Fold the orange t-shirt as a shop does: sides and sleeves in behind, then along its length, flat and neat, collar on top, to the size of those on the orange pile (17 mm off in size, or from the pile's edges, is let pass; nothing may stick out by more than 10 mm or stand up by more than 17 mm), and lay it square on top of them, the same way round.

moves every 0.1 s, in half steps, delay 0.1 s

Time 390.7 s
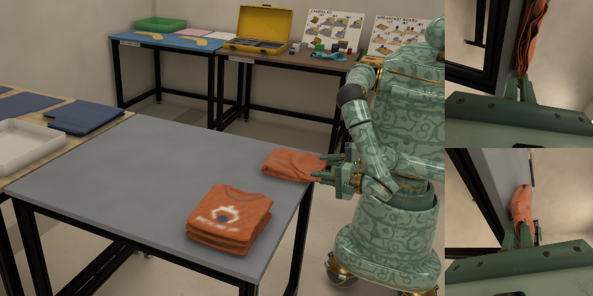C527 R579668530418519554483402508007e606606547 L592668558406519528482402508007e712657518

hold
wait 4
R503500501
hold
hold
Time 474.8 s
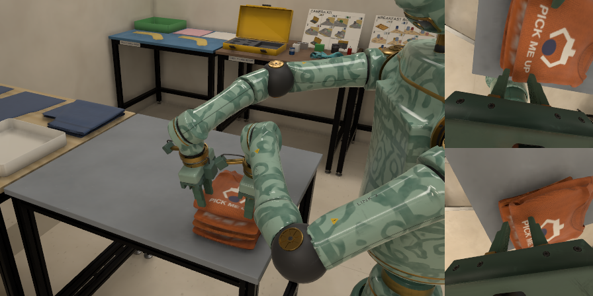C527 R494649464518597517537477590036e539579500 L524649453497598520536483592036e536610372

R499510498 L500510500
R502510499 L502510499
R503510501 L502510499
R501510502 L502510499
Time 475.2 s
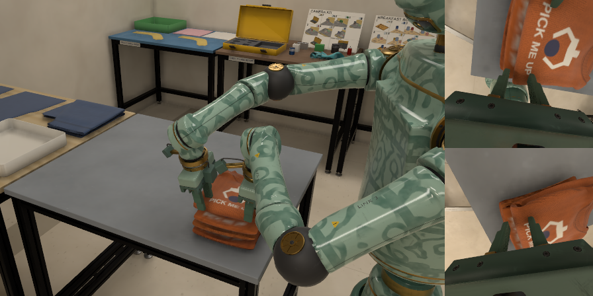C527 R494651464518597517537477590036e539581499 L524652453497598520536483592036e537612372

R500510500 L501510502
R500510500 L501510502
R502510499 L502510499
R502510499 L502510499
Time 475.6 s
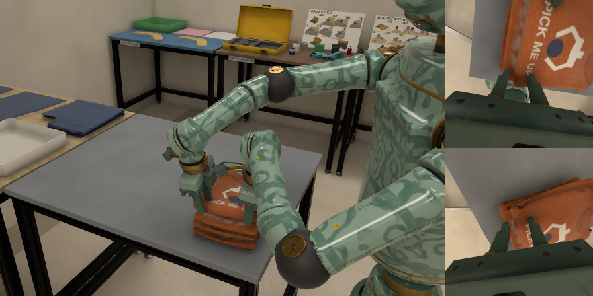C527 R494654464518597517537477590036e539582498 L524654453497598520536483592036e538613372

R500510500 L500510500
R500510500 L500510500
R500506500 L502508499
R502504499
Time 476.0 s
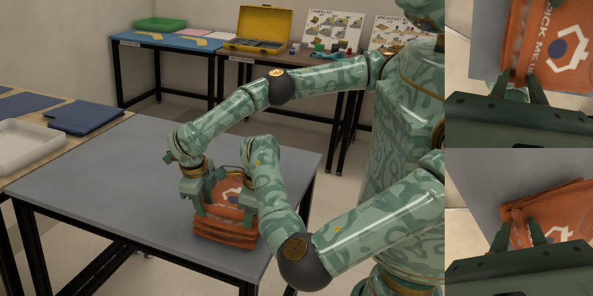C527 R494656464518597517537477590036e540584497 L524656453497598520536483592036e539614372

hold
L501500502
hold
L500500500
hold
R501500502500500500494 L500500500501502502495
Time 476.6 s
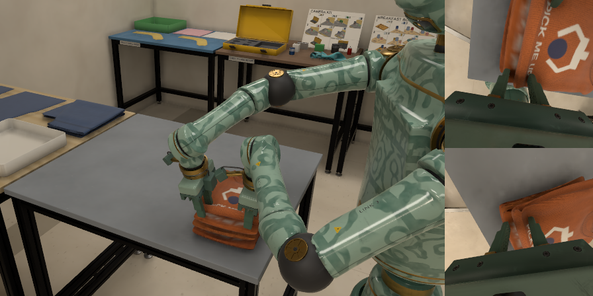C527 R494656464518597517537477590036e540584497 L524656453497598520536483592036e539615372

R502498503 L502500503
R502498503499498498495 L503500505500500500494
R502498506 L503500505
R502498506500500500490 L503498505498500501490
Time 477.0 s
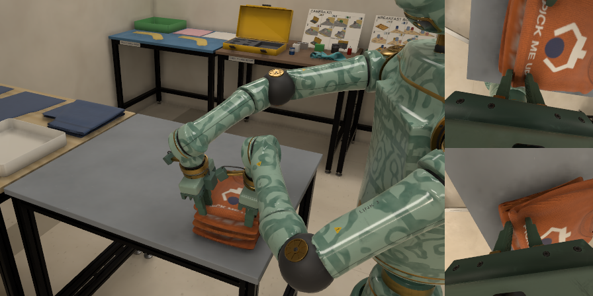C527 R495656465518597517536477590026e540584498 L524656454497598520537482591025e539615372

R502498506500500500490 L503498505
R502498506500500500497 L503500505500500500497
R503498505 L502500506500500500492
R503498505500500500497 L502500506500500500497
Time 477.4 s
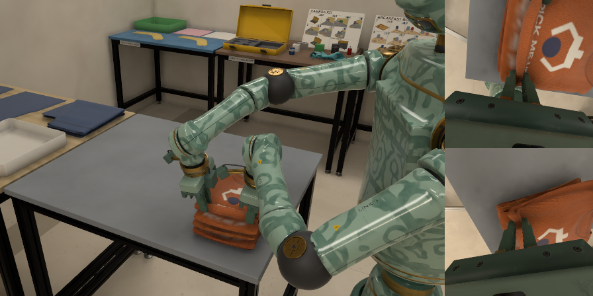C527 R495656466519597517536477591014e540583499 L524656455496598520537483591014e539615373

R502500506 L503500505500500500503
R502500506500500500497 L503500505500500500497
hold
R502500503 L502500503
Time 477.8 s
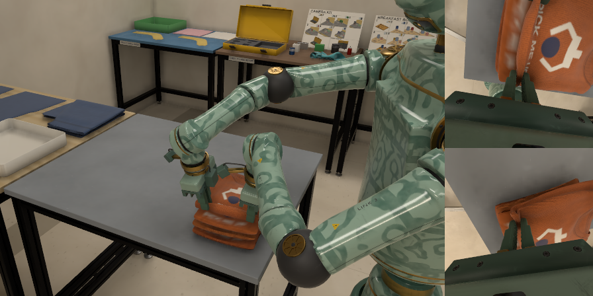C527 R495655467519597517536477591009e540583501 L525656455496598520537483591012e539614374

L504498502502500499506
hold
L500500500500500500514
R503500501500500500504
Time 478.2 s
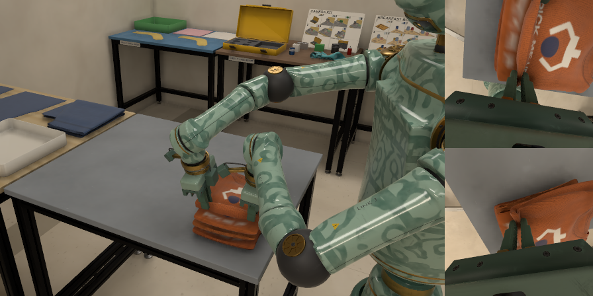C527 R495655467519597517536477591009e540583501 L525656456496598520537482591010e539615374

L500500500500500500490
R500502500 L501500502500500500490
R500500500500500500496 L503500501500500500490
L502500499500500500495
